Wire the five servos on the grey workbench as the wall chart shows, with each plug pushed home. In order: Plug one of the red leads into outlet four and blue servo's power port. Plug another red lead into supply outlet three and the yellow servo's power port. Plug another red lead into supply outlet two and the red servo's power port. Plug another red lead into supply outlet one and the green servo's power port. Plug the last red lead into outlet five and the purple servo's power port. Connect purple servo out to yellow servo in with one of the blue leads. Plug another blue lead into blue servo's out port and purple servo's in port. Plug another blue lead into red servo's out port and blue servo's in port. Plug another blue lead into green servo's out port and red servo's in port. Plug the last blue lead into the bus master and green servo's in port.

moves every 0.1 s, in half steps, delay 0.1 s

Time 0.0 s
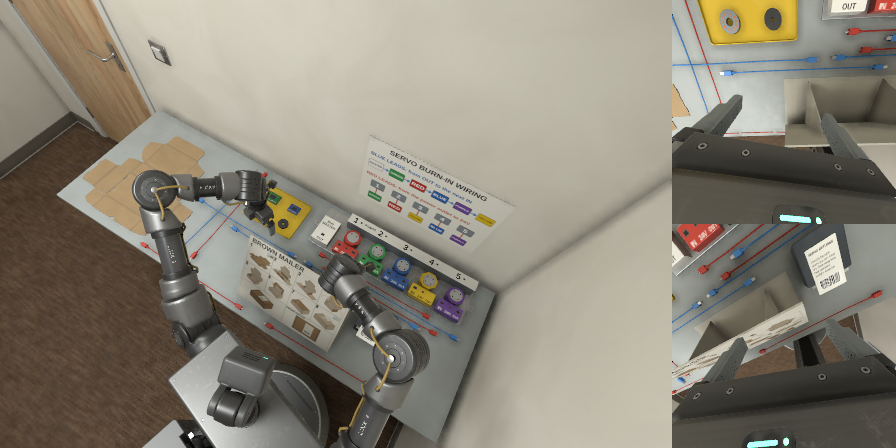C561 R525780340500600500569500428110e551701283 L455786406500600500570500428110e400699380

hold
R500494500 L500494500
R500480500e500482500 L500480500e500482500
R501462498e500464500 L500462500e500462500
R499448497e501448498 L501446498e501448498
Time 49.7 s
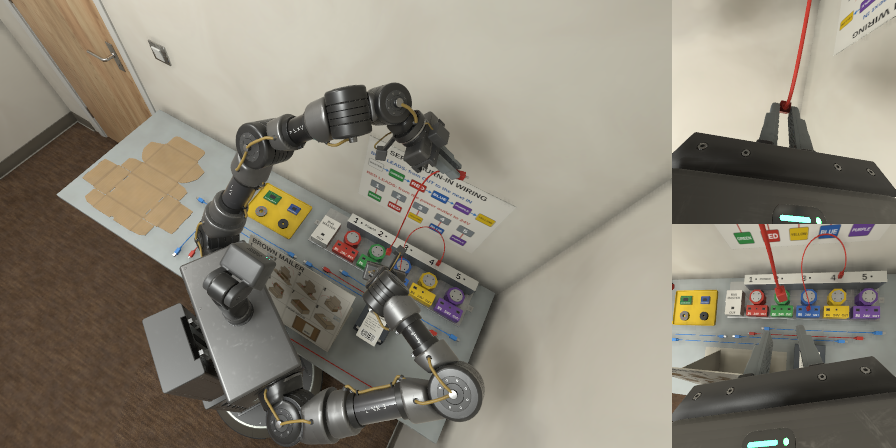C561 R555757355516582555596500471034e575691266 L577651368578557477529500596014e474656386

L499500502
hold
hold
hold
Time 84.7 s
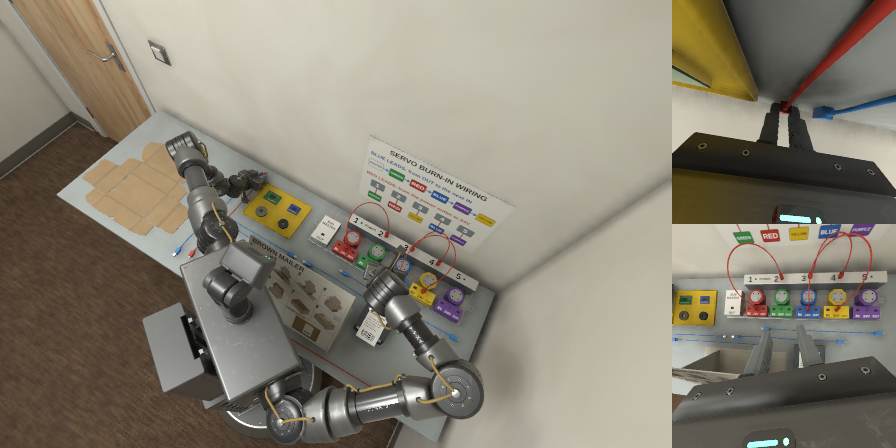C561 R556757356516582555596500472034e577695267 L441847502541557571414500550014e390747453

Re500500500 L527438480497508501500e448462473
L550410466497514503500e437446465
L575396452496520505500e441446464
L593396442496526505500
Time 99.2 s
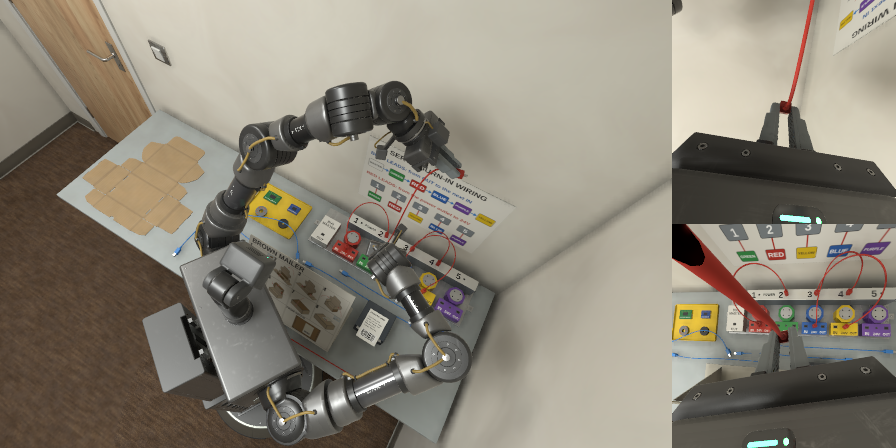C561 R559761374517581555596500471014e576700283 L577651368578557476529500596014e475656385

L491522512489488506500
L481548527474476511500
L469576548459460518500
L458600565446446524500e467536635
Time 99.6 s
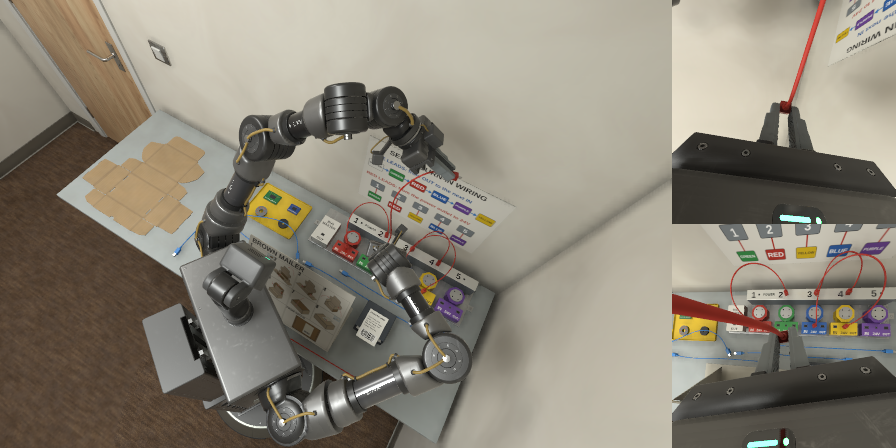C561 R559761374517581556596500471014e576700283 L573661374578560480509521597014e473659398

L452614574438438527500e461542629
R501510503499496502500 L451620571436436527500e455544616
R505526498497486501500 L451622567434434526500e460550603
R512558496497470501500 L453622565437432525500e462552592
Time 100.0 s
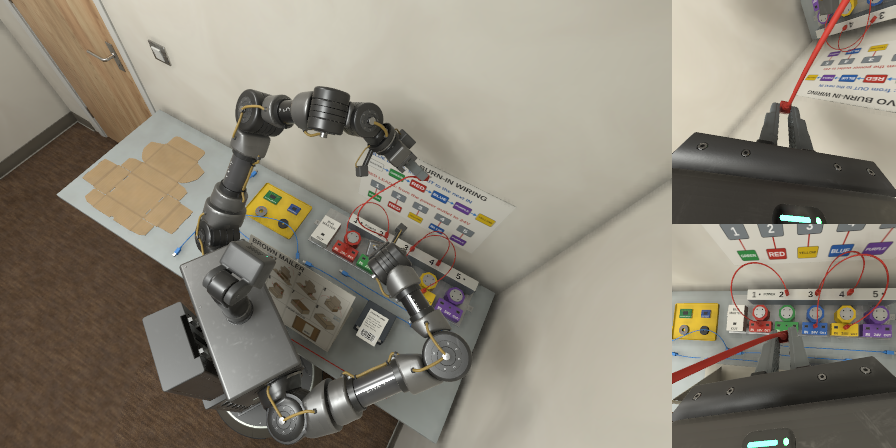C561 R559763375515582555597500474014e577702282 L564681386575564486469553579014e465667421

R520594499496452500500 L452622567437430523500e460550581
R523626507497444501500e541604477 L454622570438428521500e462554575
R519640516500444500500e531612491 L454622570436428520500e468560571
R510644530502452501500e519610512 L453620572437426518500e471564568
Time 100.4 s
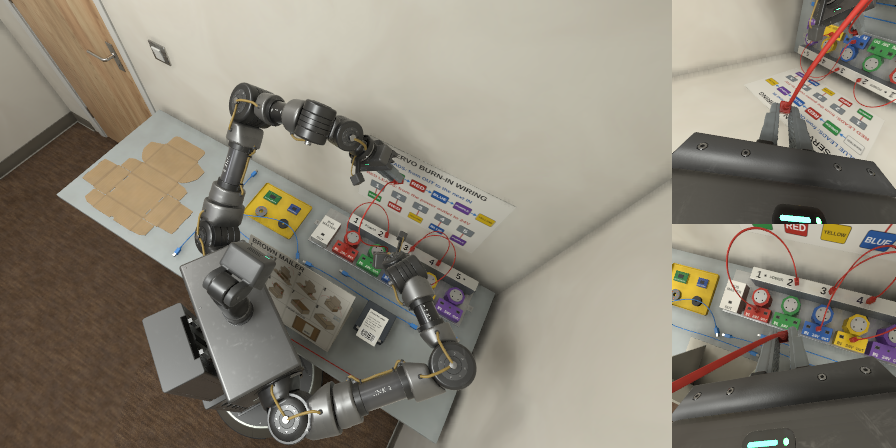C561 R563784376496583555600500507014e584719279 L555705399572569492435570529014e458678436

R500642543504464500500e506604534 L451620571440426515500e460554558
R494640555503478499500 L448620572443424514500e454550551
R486634563503490499500 L448622572442422512500e457556550
R484626564 L449620570443422510500e464566548
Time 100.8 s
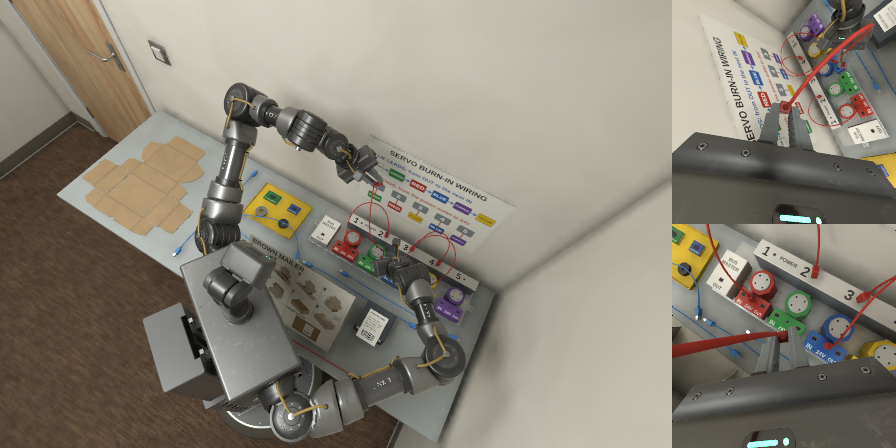C561 R562811385486582555597500525014e583738288 L546728413567574499430563467014e450689447

R484622558 L451622571445420509500e465570546
R490600543 L452618569446422507500e465570540
R492568525 L452618569446420507500e462568537
R496534511 L452618567449420504500
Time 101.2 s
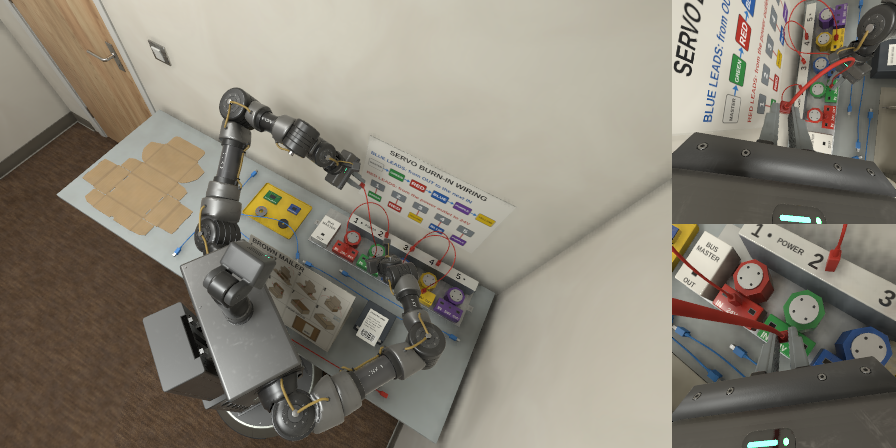C561 R560831394486582555597500525014e578752298 L537751426563578505459538417014e443703455

R497514503500500500500 L452622567452420503500
L461624562457426500500
L471630557462436498500
L487634551470448499500
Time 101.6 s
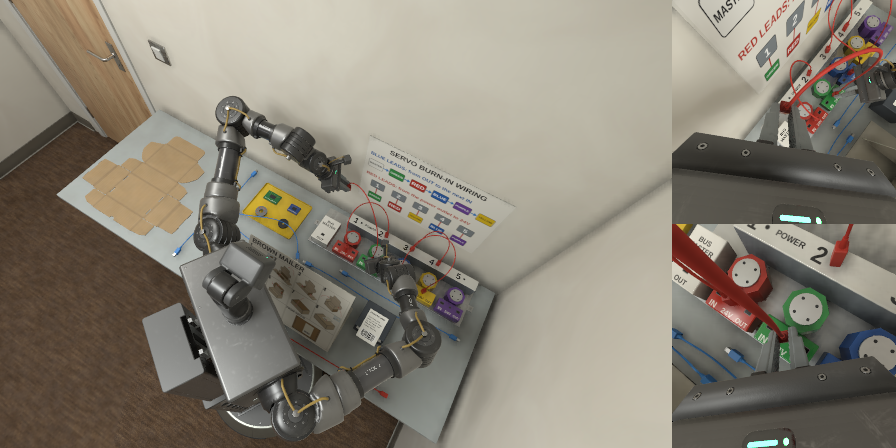C561 R560832395486582555597500525014e577753298 L529775438558581512505510401014e437717461

L502638539479462498500
L522634521487476499500
L539630504
L558618488e568556496
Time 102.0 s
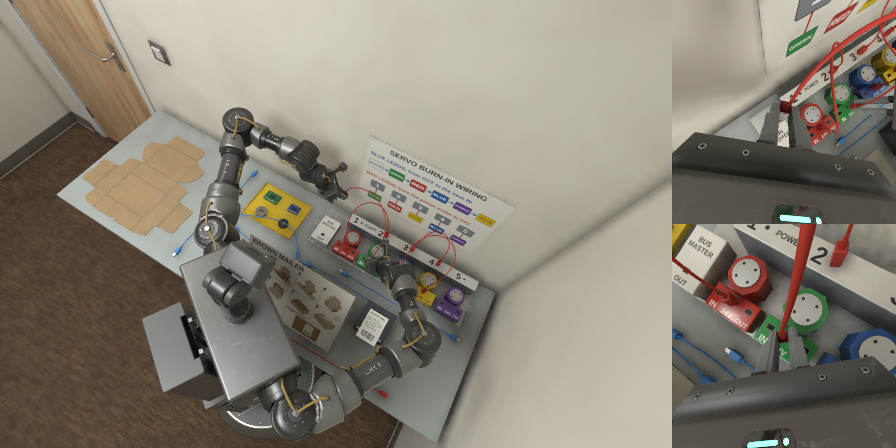C561 R560832395486582555597500525014e577753298 L531801444555582514525500403014e440731463

L568602473501500498500e583548491
L571584465e587540486
L569570460
L557558464
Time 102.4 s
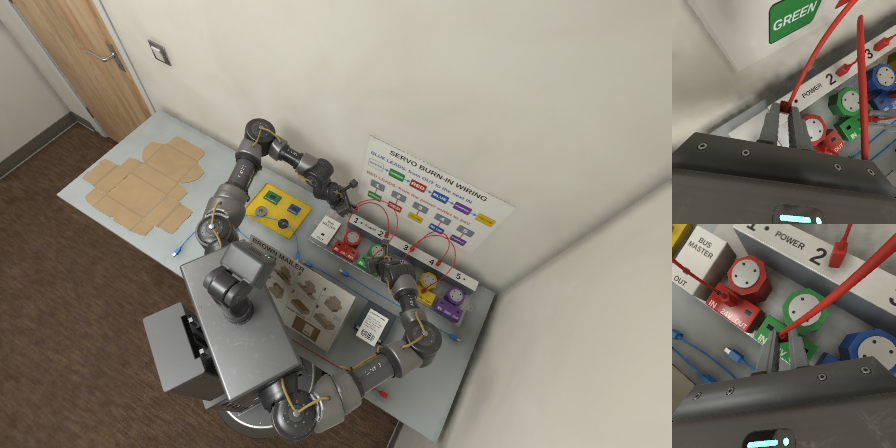C561 R560832395486582555597500525014e577753298 L544819439555582514526500403014e456740460

L540542475
L522522487
L509508493
hold
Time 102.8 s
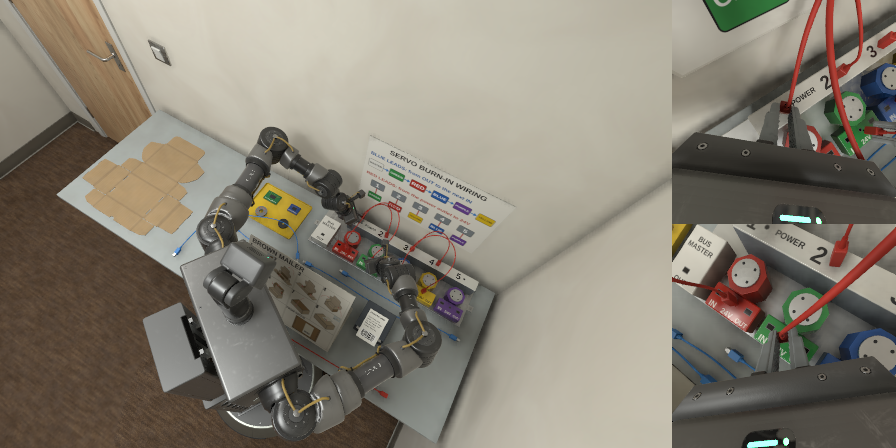C561 R560832395486582555597500525014e577753298 L549825436556582514525500403014e462744458

hold
hold
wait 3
R500500500 L500502500
R500504500 L501506498
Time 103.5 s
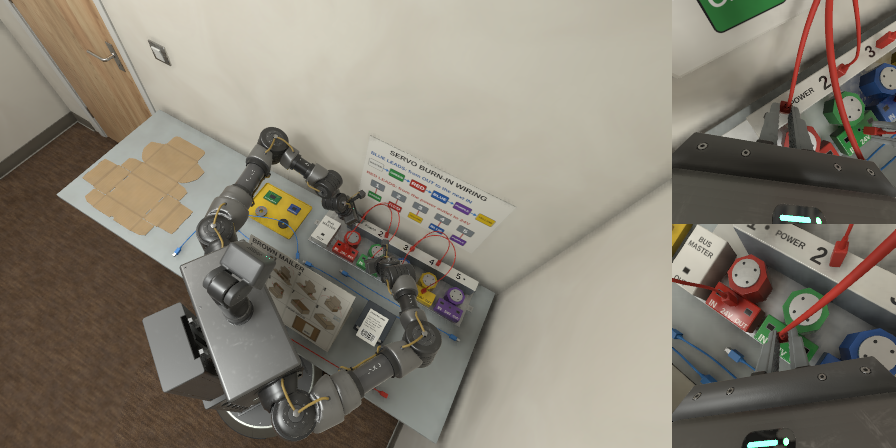C561 R560832395486582555597500525014e577753298 L550825435556582514525500403014e463744458

R502508501502500501500 L501510498
R500512500 L501510498
R501512498 L500512500
R501512498 L500512500
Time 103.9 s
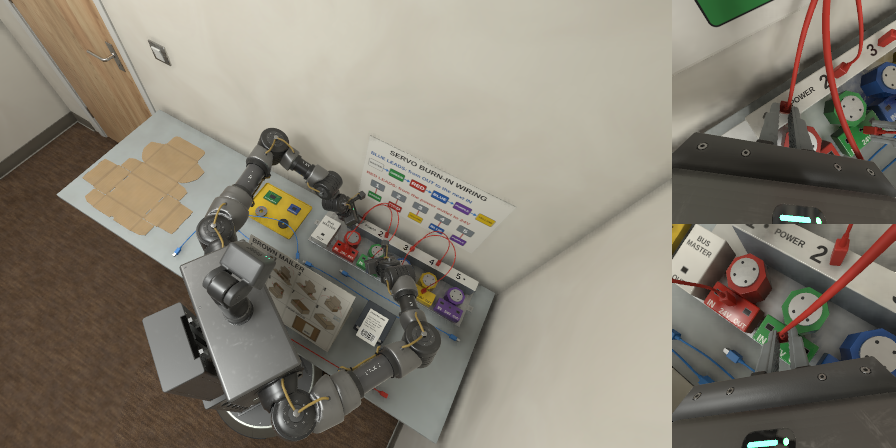C561 R560834395486582556597500525014e577755298 L550827435556582514525500403014e463745458

R500510500 L500512500
R500514500 L501512498
R500516500 L501514498
R500518500 L500518500
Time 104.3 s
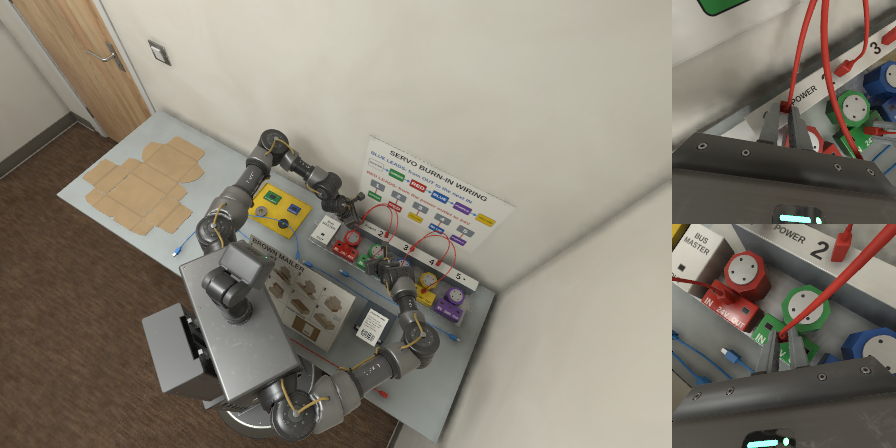C561 R560835395486582556597500525014e577756298 L550828435556581515525500403014e463747458

R500520500 L500520500
R500524500 L502522501
R500524500 L502524501
hold
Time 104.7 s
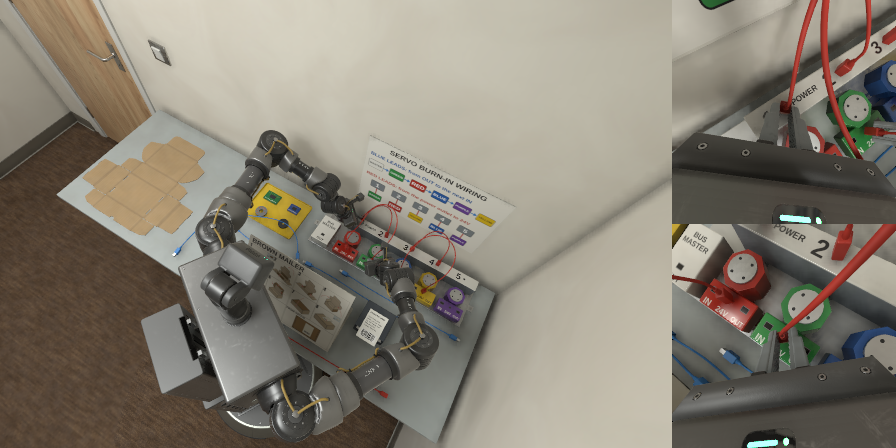C561 R560836395486581557597499525014e576758298 L549829435557581515525501403014e462748458

R500514500 L503514499
R502504501498500499500 L502504501499500502500
hold
hold
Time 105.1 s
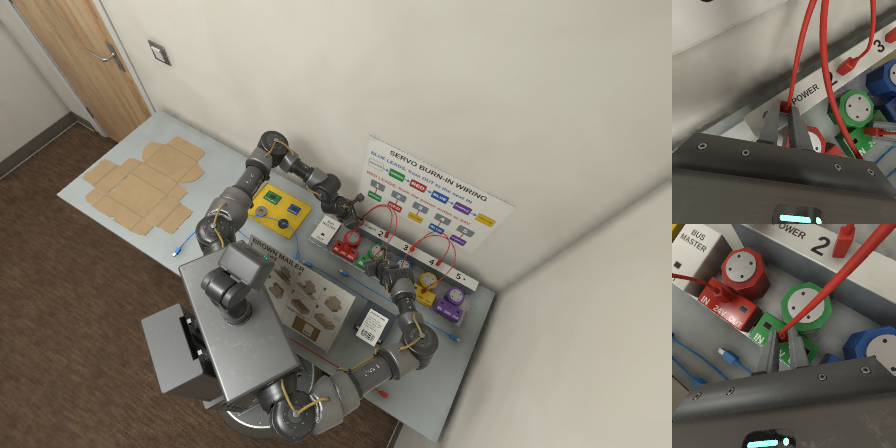C561 R560837395486581557597499525014e576757298 L550830435556581515525500403014e463748458

hold
hold
hold
L502502501
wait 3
L500500500
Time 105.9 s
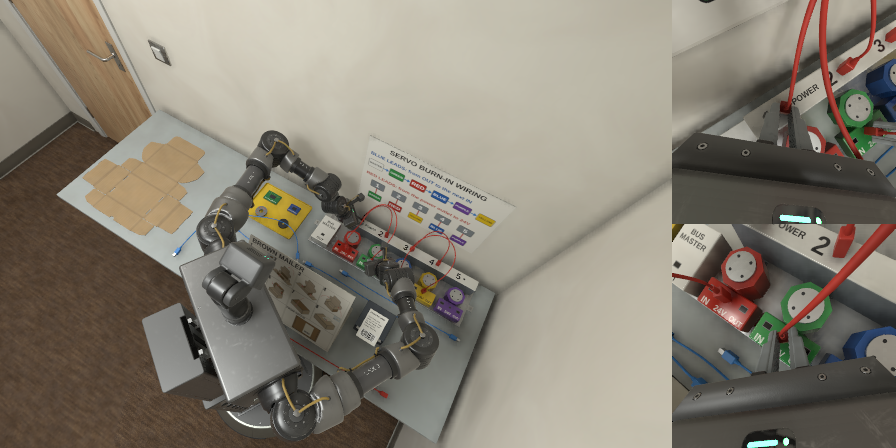C561 R560837395486581556597500525014e576757298 L550830435556581515525500403014e463748458

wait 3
R502504501500500500510 L502500501500500500510
R502504501500500500507 L502500501500500500507
hold
hold
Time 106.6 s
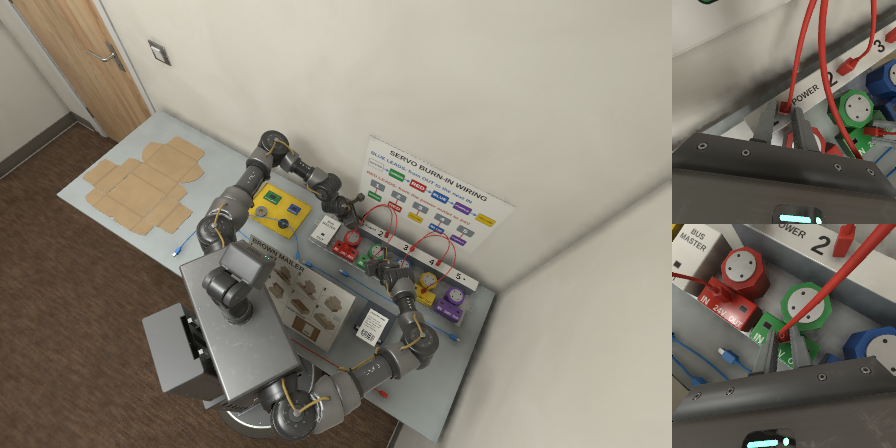C561 R560837395486581556597500525021e576757298 L550830436556581515525500403021e463748458

R500498500 L498500499
R500490496 L494492498
R502480490498502499500 L487482495499502502500
R504458478 L475460492
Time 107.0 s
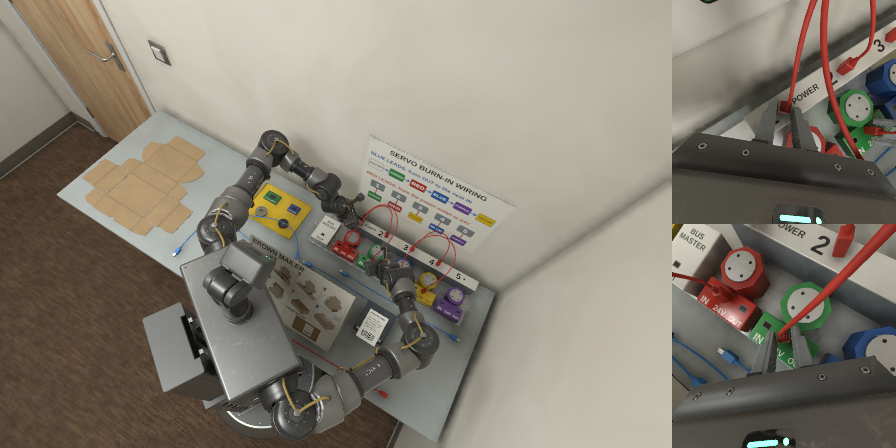C561 R560835394486582556597500524021e577756297 L548828435556582514525500403021e462747458

R507436466 L461436489
R511410450 L444408485502502501500
R513394439e534424436 L430390481506508502500e452430513
R516384431e533414427 L423378478514524501500e437420512
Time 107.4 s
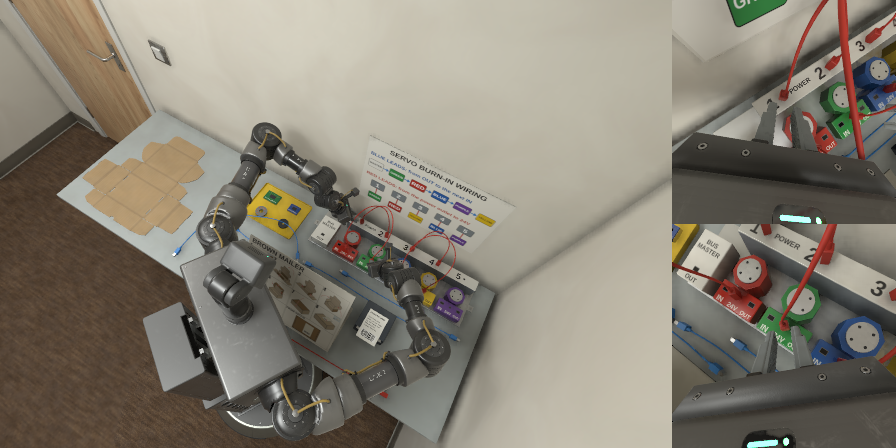C561 R562820386487582556597499524021e582746288 L539813432556582514522501403021e454738461

R517380427e527414420 L424376479525544503500e430424509
R516376425499504502500e520414420 L434386483535562503500e425438505
R518374426497512501500 L449400487542574503500e428452502
R517372429497524501500 L469426490547582501500
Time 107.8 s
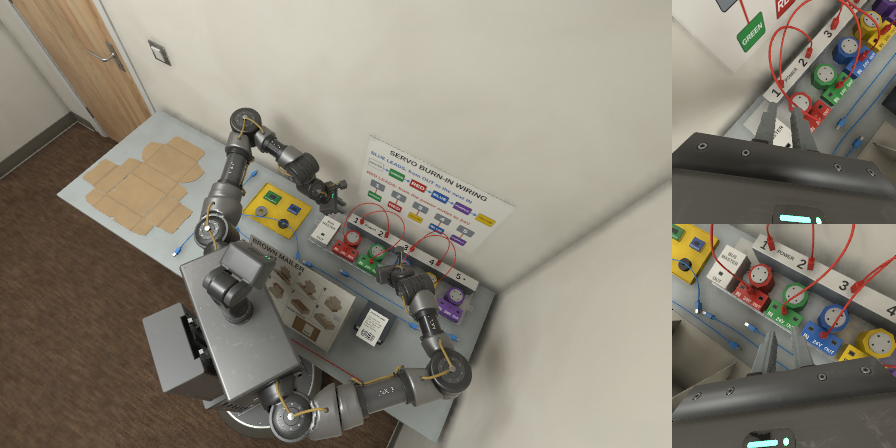C561 R566794370490582556598500519021e587729273 L526789429560580508480525405021e440725462

R517372434496534500500 L488446493549584500500
R516374437497542501500 L500460496553584497500
R515380444497548501500e479402455 L505464498554584493500
R510404457499544502500e477416470 L505466498555584491500
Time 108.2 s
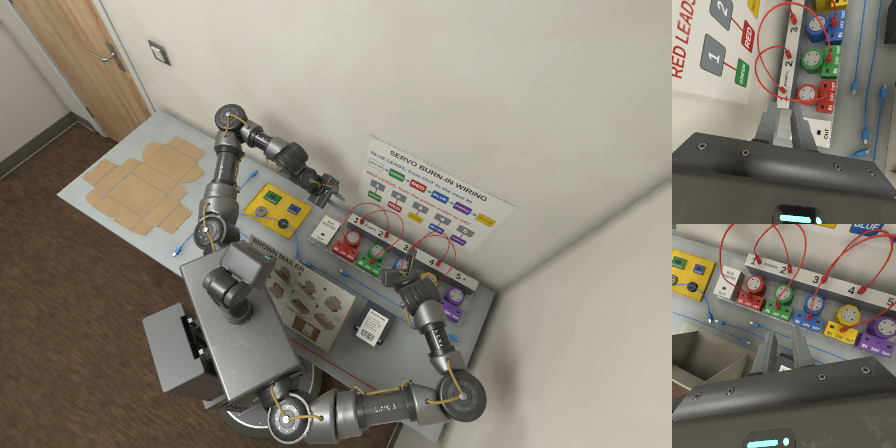C561 R569773360503582556600500495021e585713262 L526782428564577502441550437021e432725462

R505434472500534500500 L503466499557584490500
R503468486500518500500 L503464499558582488500
R504488495 L505466498557580486500
L505466498558578484500e468502498
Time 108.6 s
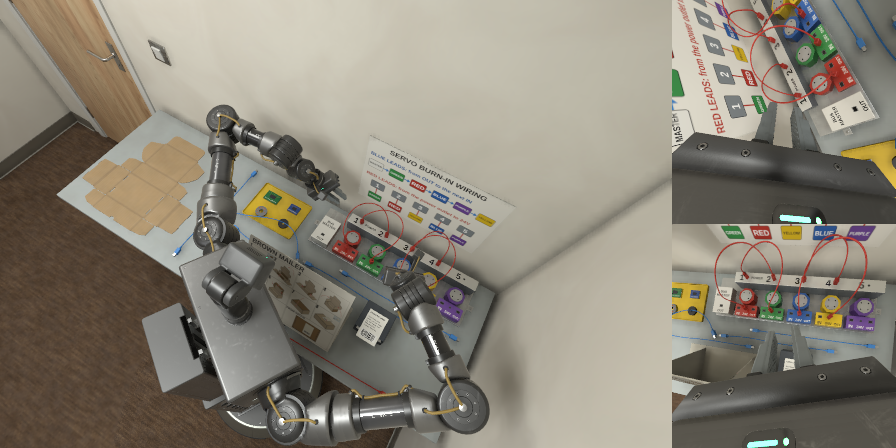C561 R570764356511582556598500480021e582704260 L526775427568573494427568497021e426726462

L505466498561580481500e468504498
L503464497562578479500e473504498
L501464496561576476500e473508498
L501464496561574474500e473506498
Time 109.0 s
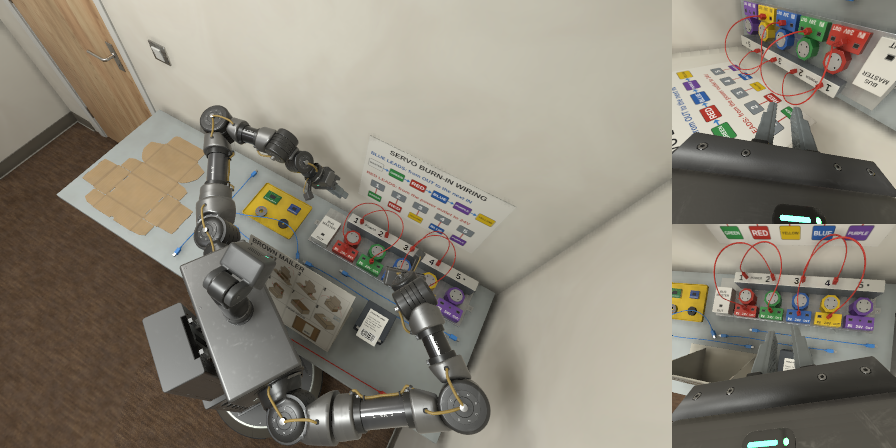C561 R570764356511582556598500480021e582704260 L527768427573567485456563564021e421727462

L503464497562574473500e475504497
L505464498563572471500
L503466497564570469500
L503466497562568468500
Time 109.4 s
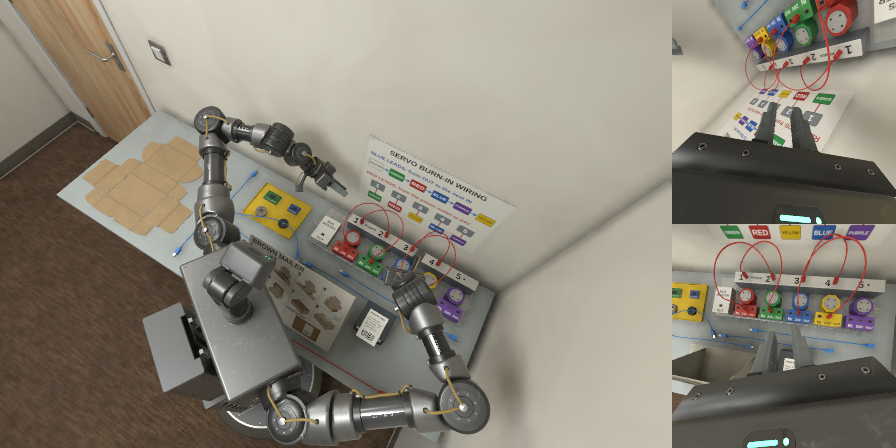C561 R570764356511582556598500480021e582704260 L528761426576561477504532595021e417728461

L501468496559562469500
L501474498549550474500
L501482498533534481500
L501490498517518489500
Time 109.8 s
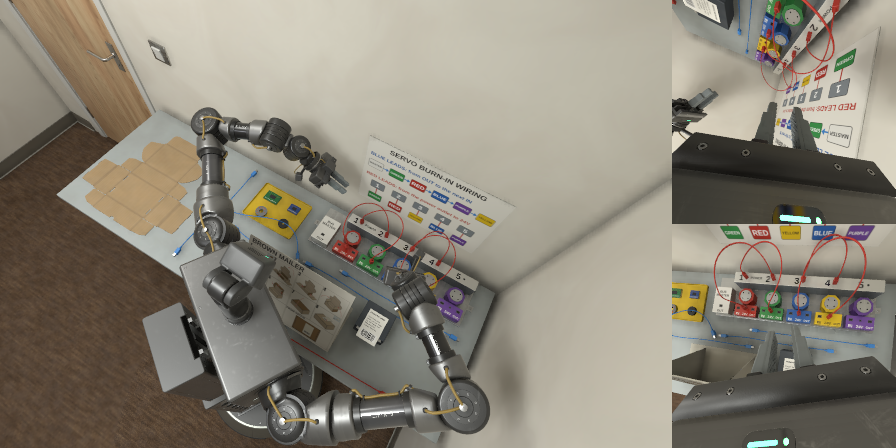C561 R570764356511582556598500480021e582704260 L528757426577557471534502594021e415728461

hold
hold
L500500500
hold
B498500499
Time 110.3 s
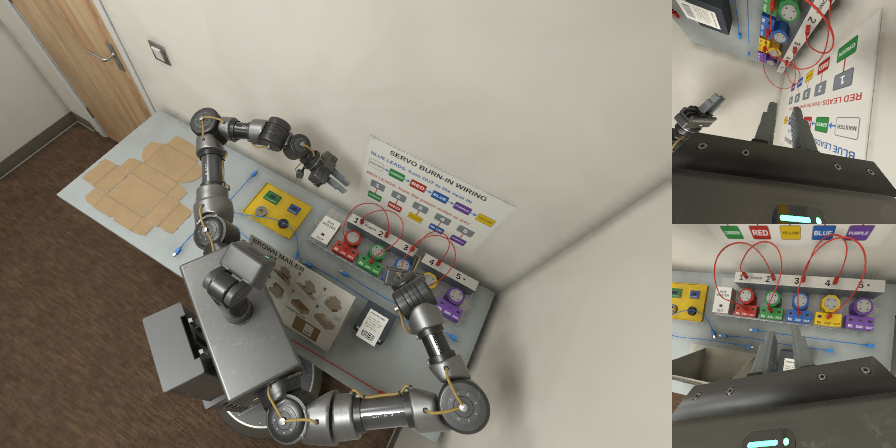C561 R570764356511582556598500480021e582704260 L528756426577556470537499593021e415729461

B491500495
B480500490
B468500484
B458501479
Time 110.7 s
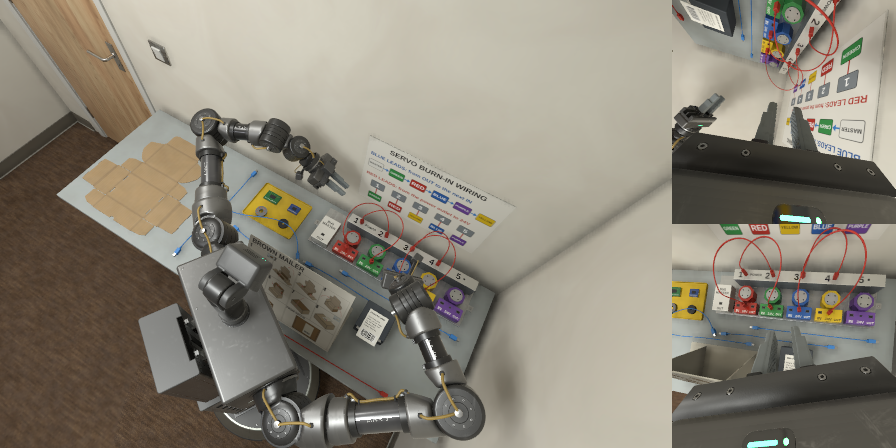C561 R566765350512583555597501477021e575705253 L525757421576557468539500592021e412729459

L492494493 B449501474
B441501472
R499500497 B436502470
B433502466
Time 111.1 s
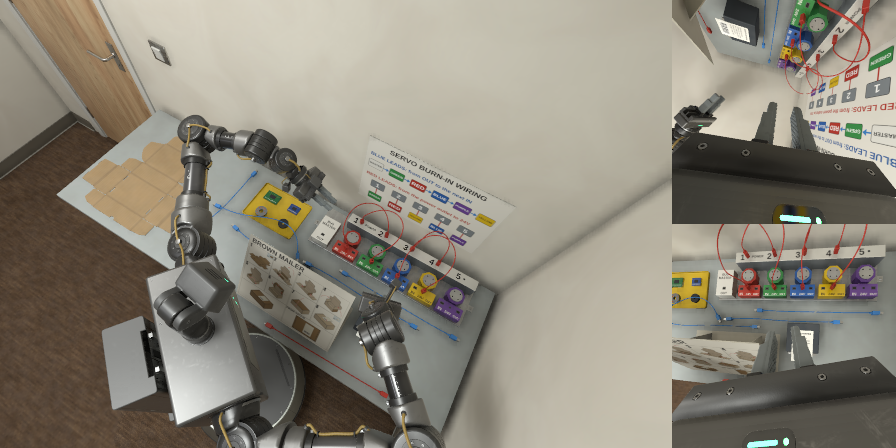C561 R547765329517582554595500470021e549705232 L513756403573556462546499589021e404729451

L498500499 B431502466
B431502467
B434502467
B437502469
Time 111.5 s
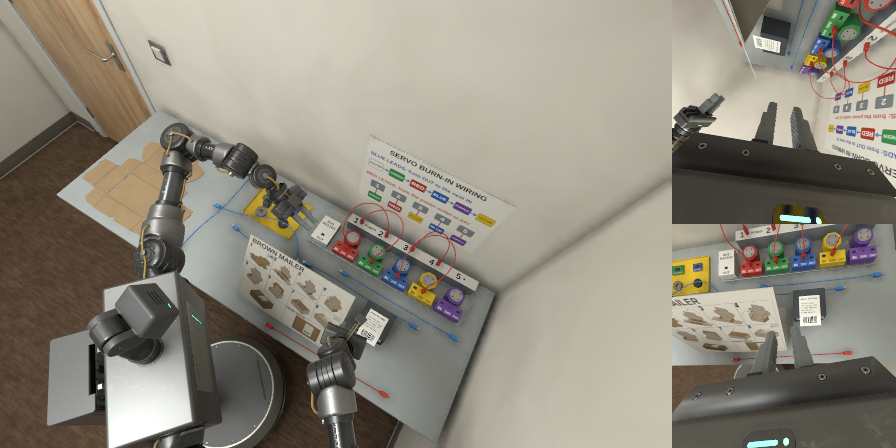C561 R523764307522582552592500460021e516705210 L496756384569556455555499584021e393729442

B443502473
B453501478
B462501483
R505502504 L505502504 B472501487
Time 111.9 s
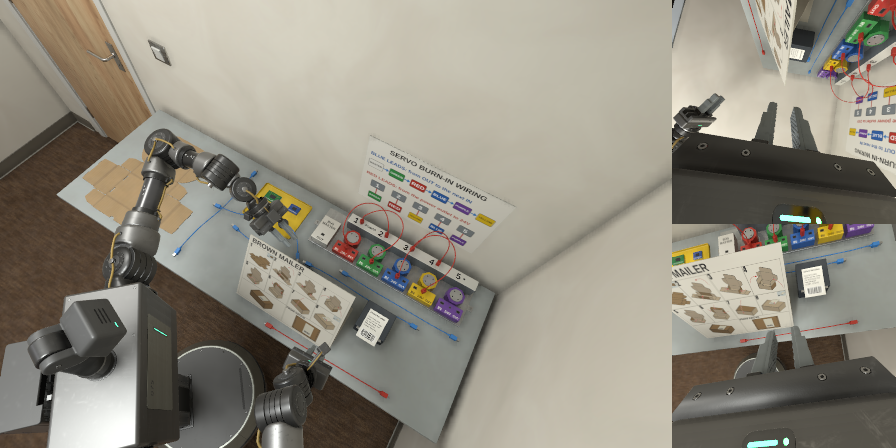C561 R503764291526582550589500454021e491705197 L482756370566556450561499579021e384729436

B483500492
B494500495
B500500484
L506504500 B501500465
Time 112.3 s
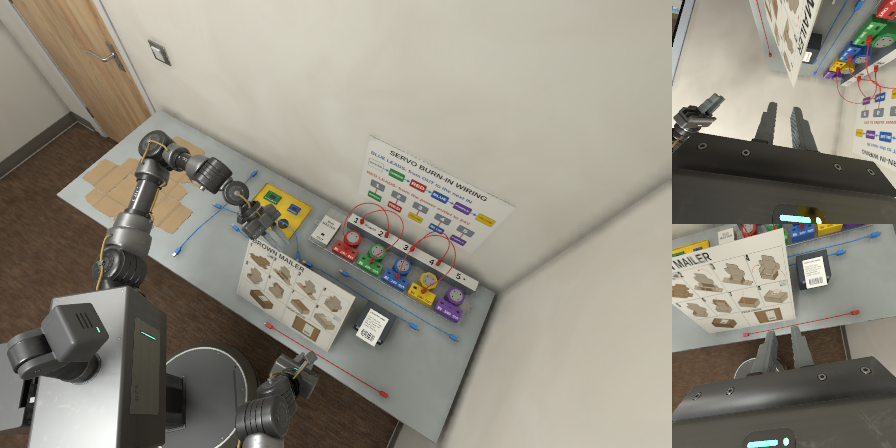C561 R501764288527582550588500452021e484704193 L481756368565556449563499578021e384729435

B500500449
R501500492 L502498490 B500500442
R497498490 B500500444
B500500453
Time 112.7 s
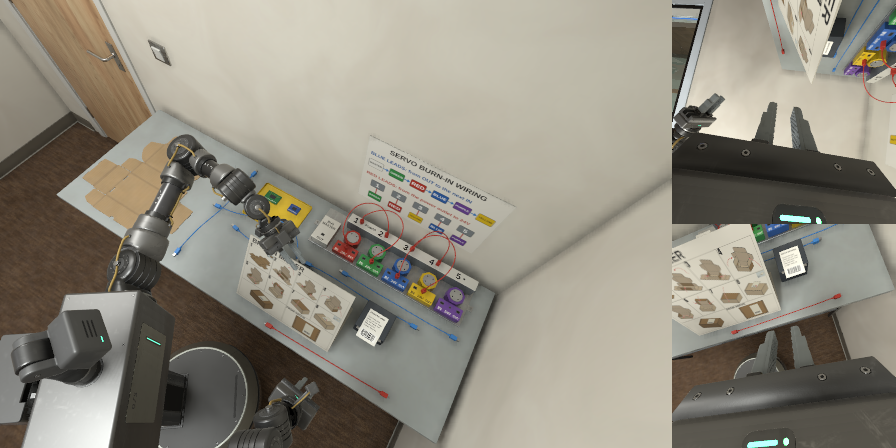C561 R502764267535582545579500439021e470705176 L495756348556556439574499567021e410728430

R499500504 B500500472
R501500509 L499500508
L497500507
hold
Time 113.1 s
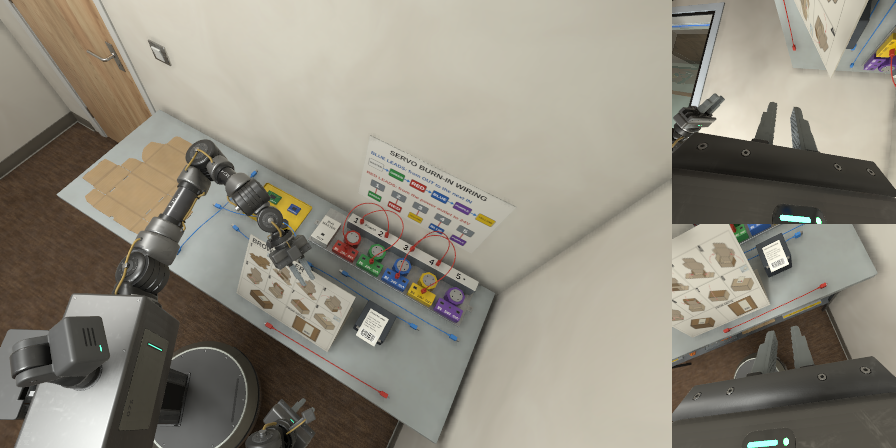C561 R502764261537582543576500435021e465705171 L499756343553556436577499564021e417729428

hold
hold
hold
hold
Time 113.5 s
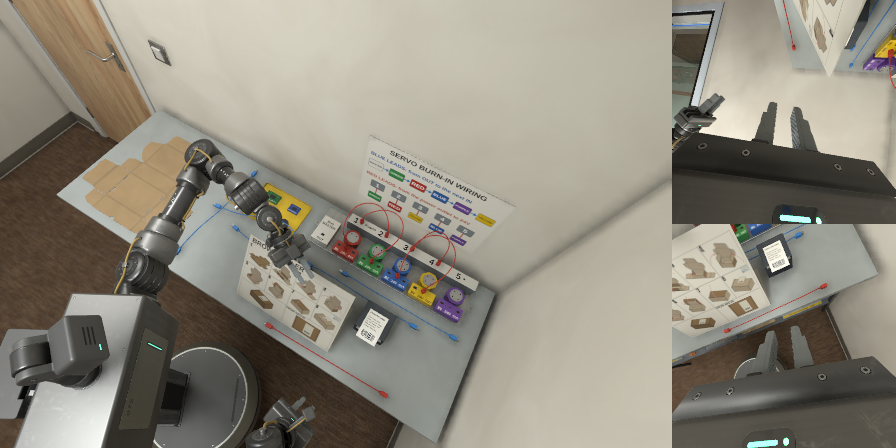C561 R502764261537582543576500435021e466705171 L499756343553556437577499564021e417729428

hold
hold
hold
hold
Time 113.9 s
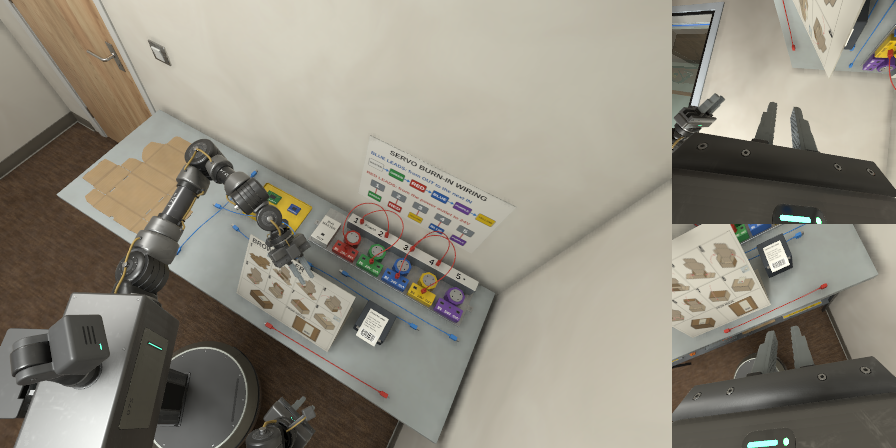C561 R501764261537582543576500435021e466705171 L499756343553556436577499564021e417729428

R490500494500492500500 L509510488500496500513
R475500488500484500500 L518522477502492501500
R450502474499466502500 L533544453501486503500
R431504462499452502500 L549562433503480503500
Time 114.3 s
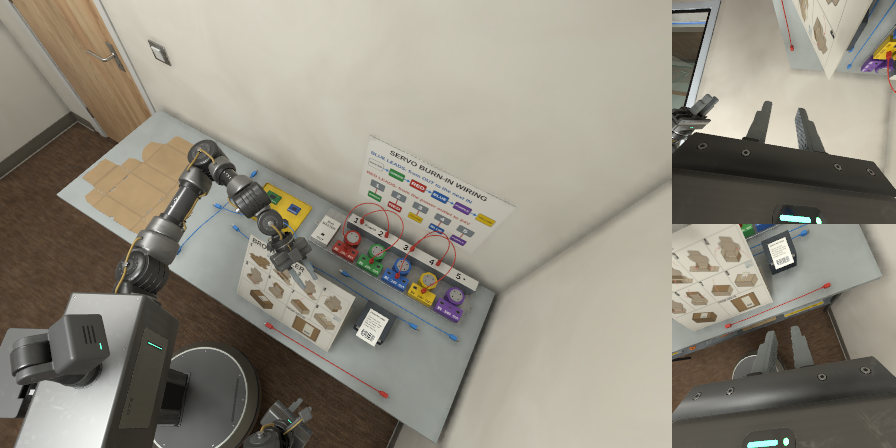C561 R497765259532583546582500443021e464706166 L502760339555557439574499567034e422728426

R417504455500442500500 L560578418503474503500
R417504455503444499500 L566582412503472503500
R434502466503454499500 L567586410501470503500e622510417
R457500479502470501500 L566586412500470500500
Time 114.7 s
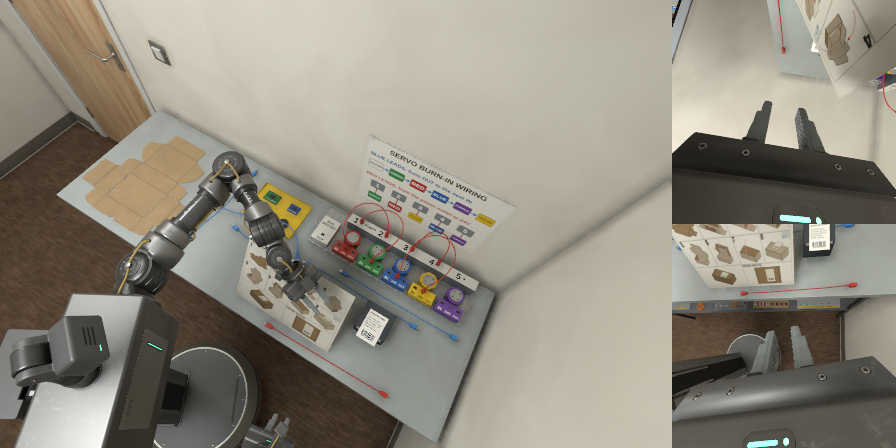C561 R482765251515582555597500474021e457711153 L514775323563560450562500579034e444729414

R477498493502484501500 L566588412500470500500
L568586413500470500500
R498500499500498500500 L569586411502470501500
R501500498 L568588408502470501500
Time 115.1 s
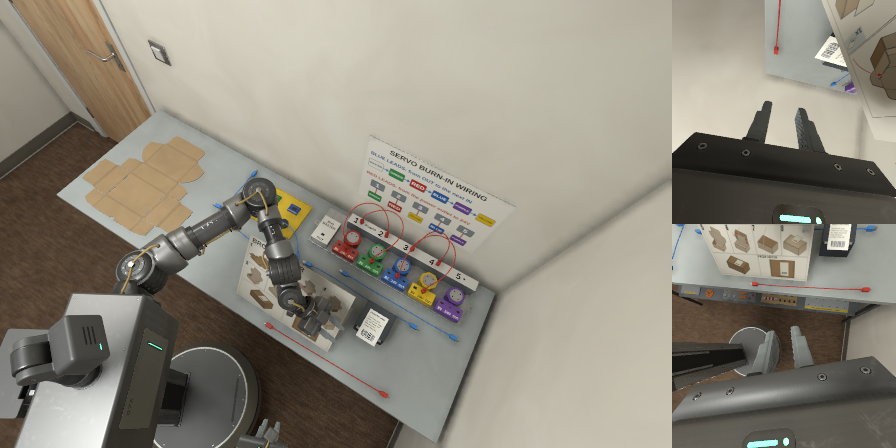C561 R479765250511582556598500482021e456712151 L529795304572561466543500590034e465736393

L566586408501470498500
L564586411499470497500
L564586413500470496500e548560360
L564588418500472496500
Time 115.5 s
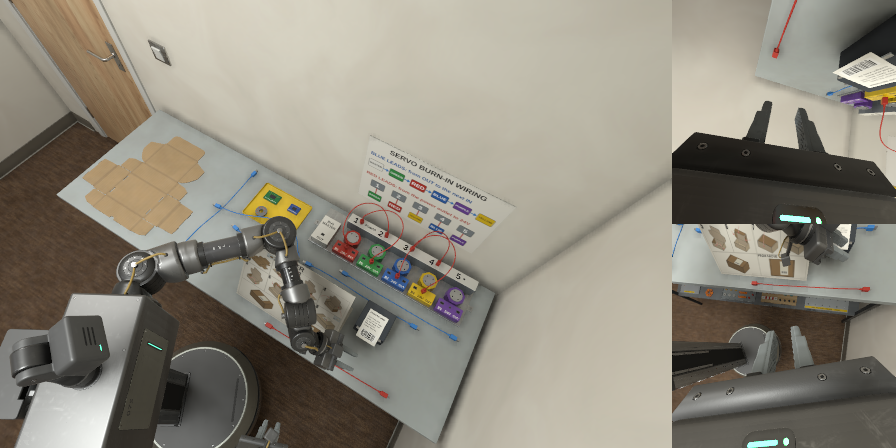C561 R480765250511582556598500482021e456712151 L541811287578560480525500597034e478747366

L561594421500474496500
L557602430499476497500
L548602443499480497500
L539594459499486497500
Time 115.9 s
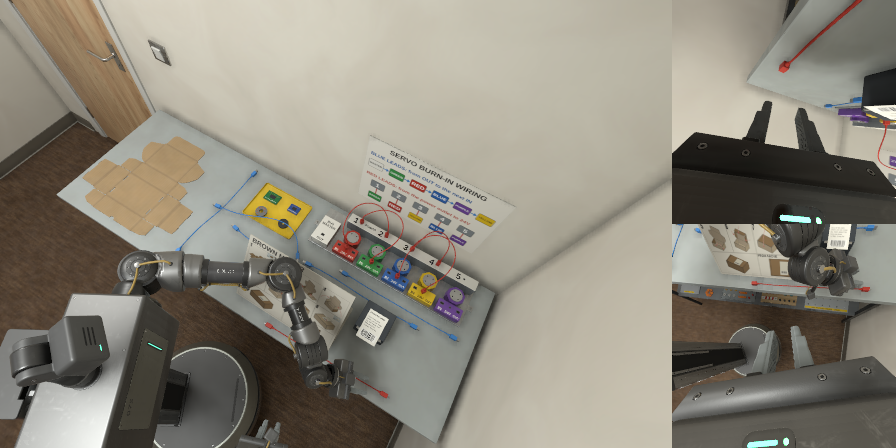C561 R480765249511582556598500482021e456712151 L551828275581558490512500599034e480761342

L526572478
L516546493
L506520500
L502508501
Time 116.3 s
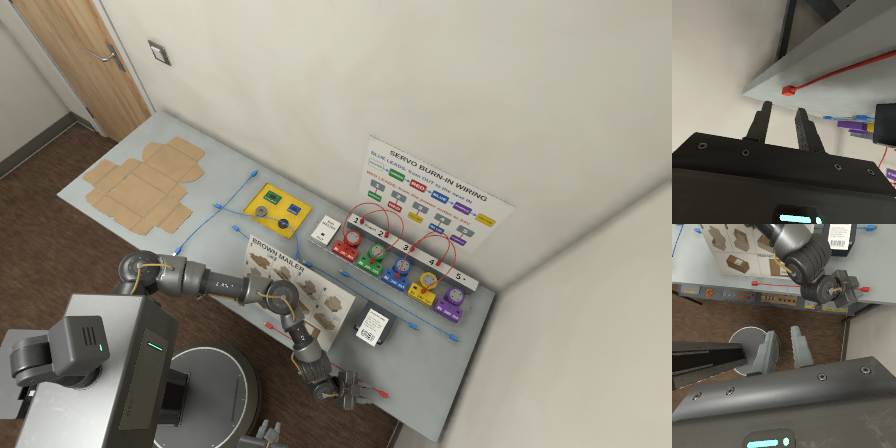C561 R480765250511582556598500482021e456712151 L555838272581558493509500600034e478767333

L500500500
hold
hold
L508504501500498500500
L518510503
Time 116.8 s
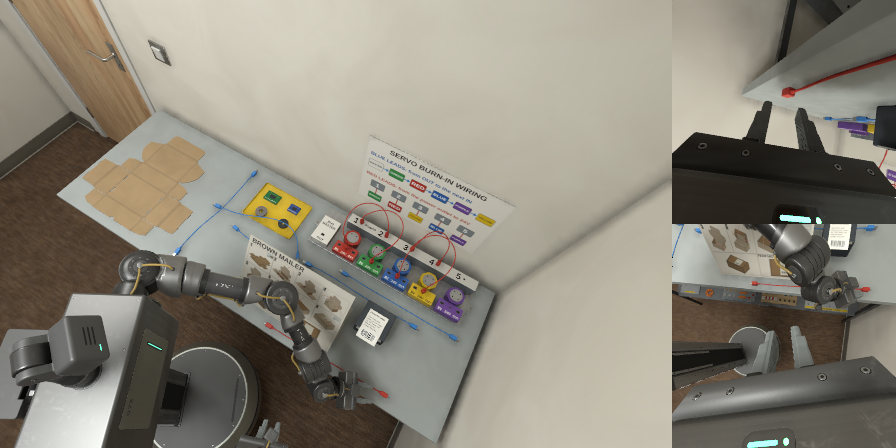C561 R480765250511582557598500482021e456712151 L555839272581558492509500600034e478767333

L535520503
L550528504501498498500
L555534502
L549534500
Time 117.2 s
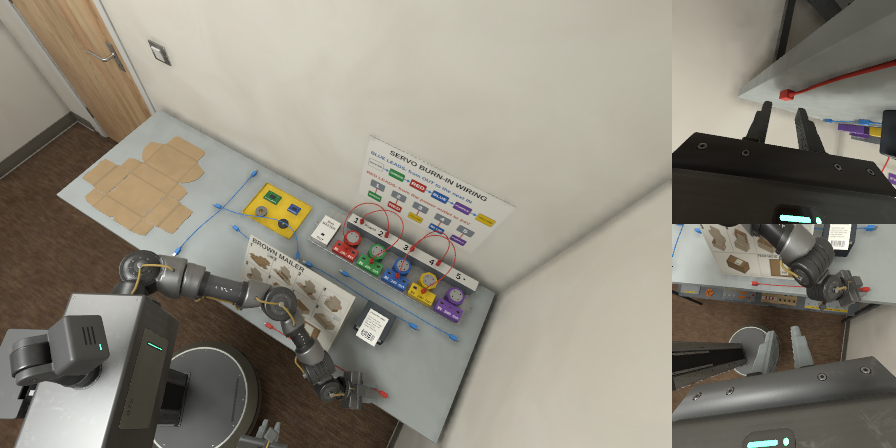C561 R479765250511582556598500482021e456712151 L562843273582557494508500600034e475771325

L532526500
L517514500
hold
hold
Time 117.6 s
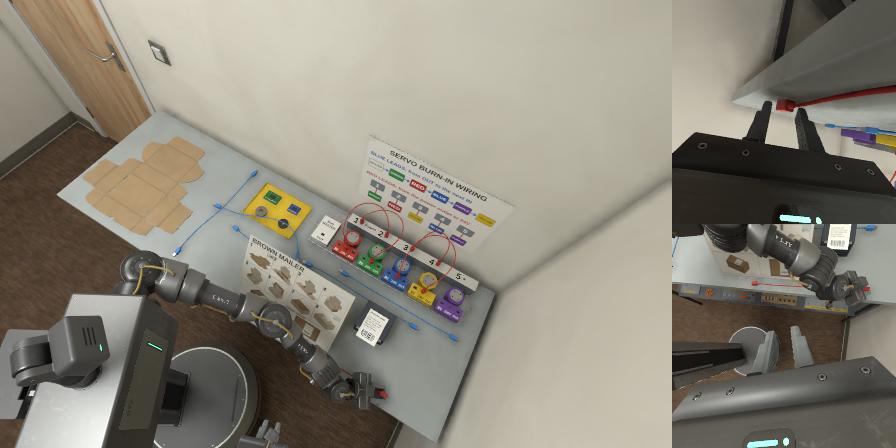C561 R480765250511582556598500482021e456712151 L568847273582557494508500600034e473775318

hold
R500500500500500500513 L500500500500500500466
hold
L500500500
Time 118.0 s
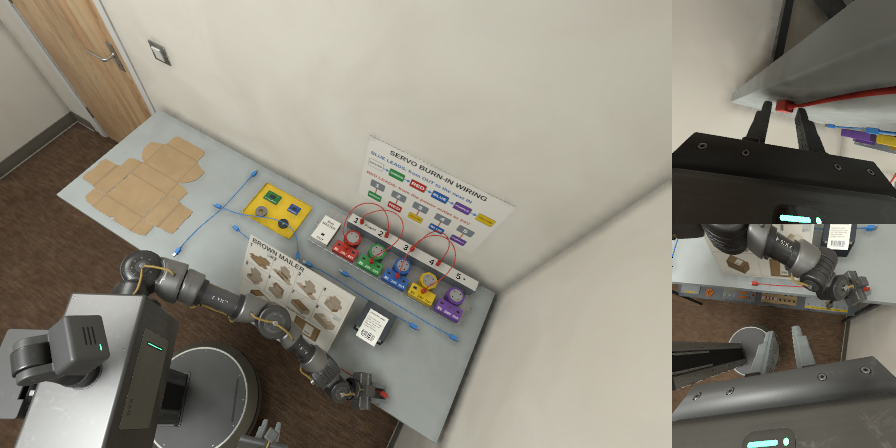C561 R480765250511582556598500482034e456712151 L568847273582557494508500600027e473775318

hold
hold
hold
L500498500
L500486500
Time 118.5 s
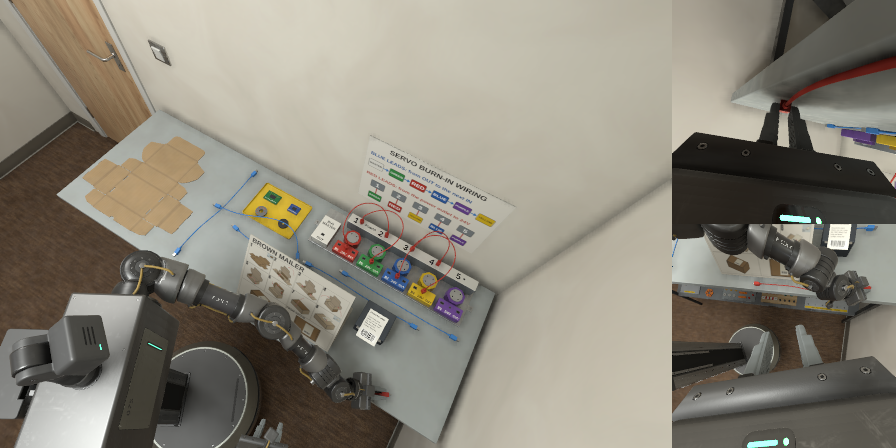C561 R479765250511582556598500482034e456712151 L568847273582557494508500600014e473775318

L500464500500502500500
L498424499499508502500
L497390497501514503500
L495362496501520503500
